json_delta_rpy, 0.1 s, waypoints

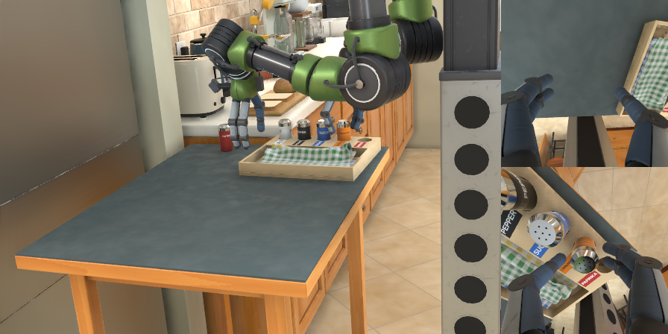R 247 -358 74, -1 0 -100, -71 -70 1, 54, tips 0 -36 145, 12 35 147, -12 35 146. L 360 49 162, 0 -8 -100, -6 -99 8, 92, tips 0 55 146, 12 -53 147, -12 -54 147. Base. Camera -188 1393 525, 37 -88 -29, -93 -36 -9

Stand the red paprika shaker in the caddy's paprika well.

{"right": {"position": {"x": 0.8, "y": -0.1, "z": 8.3}, "rotation": {"roll": 0.1, "pitch": -0.5, "yaw": 0.6}, "thumb": {"thumb_x": 0.0, "thumb_y": -0.1, "thumb_z": -0.1}, "index": {"index_x": 0.0, "index_y": 0.4, "index_z": 0.0}, "middle": {"middle_x": 0.0, "middle_y": 0.3, "middle_z": 0.0}}, "left": {"position": {"x": 0.6, "y": -0.7, "z": -0.2}, "rotation": {"roll": -0.6, "pitch": -0.4, "yaw": 0.0}, "grip": 0.72, "thumb": {"thumb_x": 0.0, "thumb_y": 0.3, "thumb_z": 0.0}, "index": {"index_x": 0.0, "index_y": -0.4, "index_z": 0.0}, "middle": {"middle_x": 0.0, "middle_y": 0.1, "middle_z": -0.1}}, "base": {"forward": -0.1, "left": 0.0, "turn_left": 0.0}}
